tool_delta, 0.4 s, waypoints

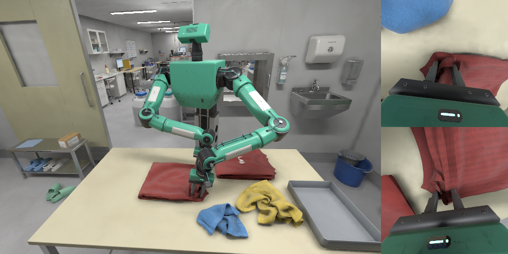R 33 647 838, -23 97 2, -97 -23 7, 34. L 8 647 636, -24 97 2, -97 -24 7, 34. Base. Camera 679, -2 42 91, 100 4 0

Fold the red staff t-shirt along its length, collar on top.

R501485496525500500500 L500485496525500500500 B500500500
